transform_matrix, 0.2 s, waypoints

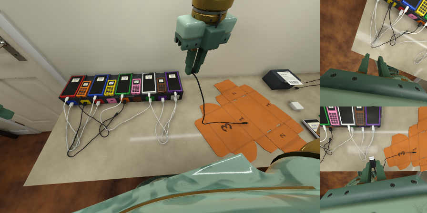R 402 -181 1072, 0 -1 -100, 2 -100 1, 15. L 411 332 1034, 1 -1 -100, 0 -100 1, 25. Base. Camera 175 -18 1266, 54 -16 -83, -28 -96 0
right matrix: 1.000 0.017 0.002 0.402 0.017 -1.000 -0.006 -0.181 0.002 0.007 -1.000 1.072; gripper: 0.015
left matrix: 1.000 -0.002 0.006 0.411 -0.001 -1.000 -0.006 0.332 0.006 0.006 -1.000 1.034; gripper: 0.025
base: 0.000 0.000 0.000

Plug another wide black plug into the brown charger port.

right matrix: 1.000 0.017 0.002 0.402 0.017 -1.000 -0.003 -0.182 0.002 0.003 -1.000 1.072; gripper: 0.008
left matrix: 1.000 -0.002 0.006 0.411 -0.002 -1.000 -0.003 0.331 0.006 0.003 -1.000 1.035
base: 0.001 0.005 0.006
